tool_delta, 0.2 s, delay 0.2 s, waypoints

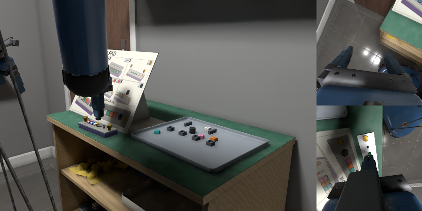R -204 260 895, 0 100 0, -68 0 -73, 3. L -544 181 994, 0 88 47, 87 23 -43, 94. Camera 329, 0 25 97, 100 0 0

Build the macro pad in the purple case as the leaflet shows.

R501500511501499500497 L500500500500500500500
